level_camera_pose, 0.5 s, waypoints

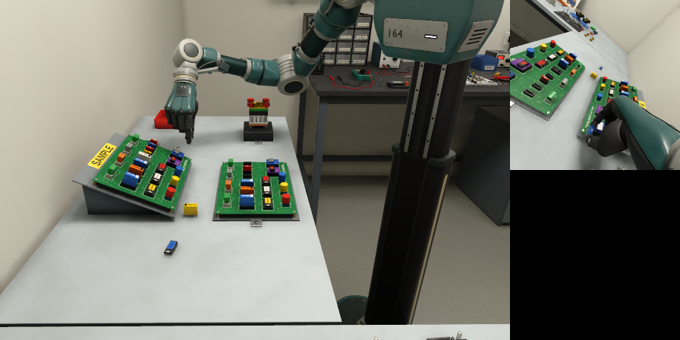R -173 368 964, -1 100 0, -4 0 -100, 6, tips 15 32 125, 16 61 126, 6 45 63, -10 42 56, -22 41 51. Base. Camera 456, 0 44 90, 100 -1 0
R457592491499600500496500400006t500500500i500500500m500500500r500500500l500500500 B500500500

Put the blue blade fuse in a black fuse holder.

R474592486500600500562500422000t501513496i502487496l501499501
